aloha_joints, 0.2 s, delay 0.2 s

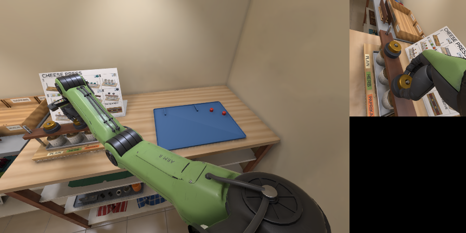R joints 67 -15 51 -81 -12, 734 27 1025, 2 -2 -100, 91 41 1, 34, tips 15 22 124, 23 70 125, 6 71 125, -10 43 56. Torso joints 668. Base. Head -38 41. Camera 117 -52 1431, 59 -46 -66, -61 -79 0
[1.169, -0.270, 0.889, -1.422, -0.217, 0.36, 0.015, 0.022, 0.124, 0.023, 0.070, 0.125, 0.006, 0.071, 0.125, -0.010, 0.043, 0.056, 0.668, 0.000, 0.000, 0.000, -0.661, 0.721]

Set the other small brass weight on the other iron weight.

[1.169, -0.269, 0.889, -1.421, -0.217, 0.41, 0.015, 0.018, 0.124, 0.023, 0.074, 0.125, 0.006, 0.075, 0.125, -0.010, 0.043, 0.056, 0.668, 0.000, 0.000, 0.000, -0.658, 0.722]
